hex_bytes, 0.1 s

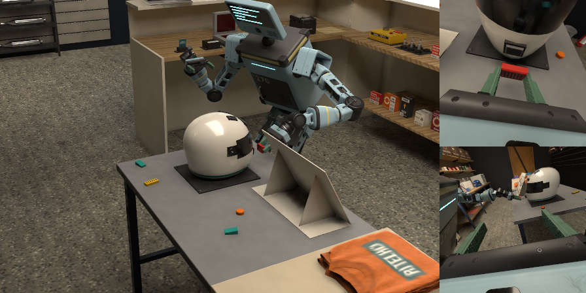R -87 881 2915, 47 7 -88, -89 3 -46, 110. L 203 1065 2285, -77 51 -39, -45 0 89, 45. Base. Camera 1139, 0 42 91, 100 0 0

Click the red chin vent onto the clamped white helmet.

80080080080080080000081D7F9825800800800B7D800800800
